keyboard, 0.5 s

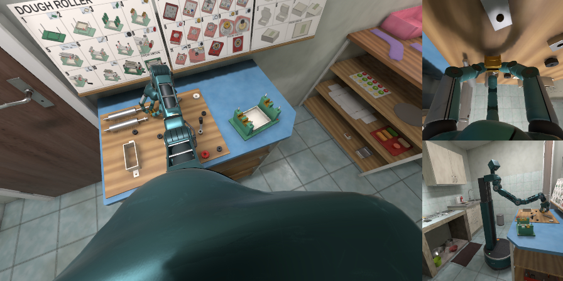R -297 600 487, -46 85 -28, 9 -26 -96, 23, tips 0 -21 152, 19 11 152, -14 8 150. Base. Camera 652, 0 88 47, 100 0 0

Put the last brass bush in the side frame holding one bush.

> d73 r28 e11 x17 thumb 0 2 -1 index -1 -1 -1 middle 2 0 -1
